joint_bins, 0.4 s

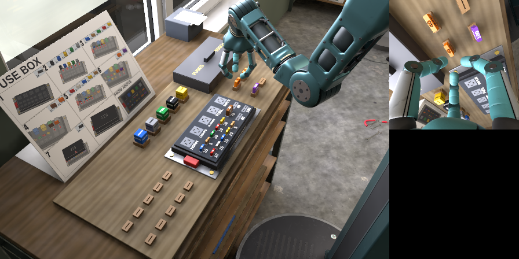R joints 35 11 101 -22 -80 -147, 390 -263 89, -1 2 -100, -34 94 2, 28, tips 0 -22 153, 19 11 152, -19 11 152. Torso joints 750. Base. Camera 192 638 756, 25 -66 -71, -94 -35 -1

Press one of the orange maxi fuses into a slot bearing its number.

134 129 99 130 158 132 47 128 128 128 128 128 128 128 128 128 128 128 128 128
